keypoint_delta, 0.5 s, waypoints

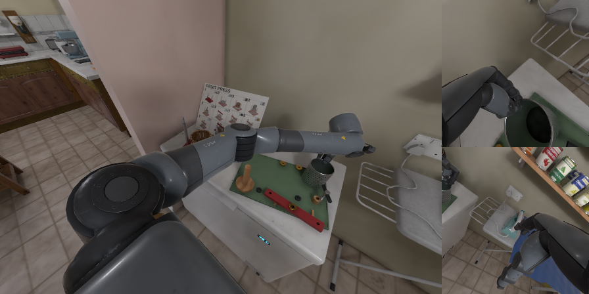R 586 229 -47, 0 100 0, 67 0 75, 96, tips 17 -13 122, 29 106 123, 6 107 125, -18 107 121. L 457 481 424, -10 99 -12, -69 -15 -71, 0, tips 16 -39 123, 24 -52 125, 6 -52 125, -13 -48 121. Base. Head 42 43. Camera 593, 0 69 73, 100 0 0

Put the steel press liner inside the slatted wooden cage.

R500500500 L484460506t506464479i498523488m500512493r500500500
